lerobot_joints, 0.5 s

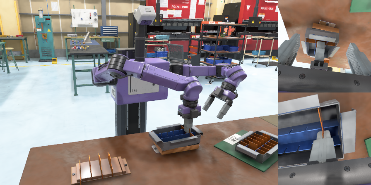R joints 116 -2 63 73 -30 -87 89, 499 75 78, 0 0 -100, -2 100 0, 1. L joints 98 66 92 103 -32 -92 -26, 497 210 146, 2 -54 -84, 100 2 1, 94. Torso joints 636. Base. Camera 1256 -463 560, -88 34 -32, 35 94 2
{"right_j1.pos": 115.8, "right_j2.pos": -2.3, "right_j3.pos": 63.0, "right_j4.pos": 73.4, "right_j5.pos": -30.5, "right_j6.pos": -87.2, "right_j7.pos": 88.8, "right_grip.pos": 1, "left_j1.pos": 97.6, "left_j2.pos": 66.4, "left_j3.pos": 92.1, "left_j4.pos": 103.2, "left_j5.pos": -31.8, "left_j6.pos": -92.2, "left_j7.pos": -25.6, "left_grip.pos": 100, "t1.pos": 635.9, "forward.pos": 0.0, "left.pos": 0.0, "turn_left.pos": 0.0}

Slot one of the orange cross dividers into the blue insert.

{"right_j1.pos": 115.8, "right_j2.pos": -2.2, "right_j3.pos": 62.8, "right_j4.pos": 73.7, "right_j5.pos": -30.7, "right_j6.pos": -86.7, "right_j7.pos": 88.8, "right_grip.pos": 21, "left_j1.pos": 97.6, "left_j2.pos": 66.4, "left_j3.pos": 92.2, "left_j4.pos": 103.3, "left_j5.pos": -31.8, "left_j6.pos": -92.2, "left_j7.pos": -25.6, "left_grip.pos": 100, "t1.pos": 635.8, "forward.pos": 0.0, "left.pos": 0.0, "turn_left.pos": 0.0}
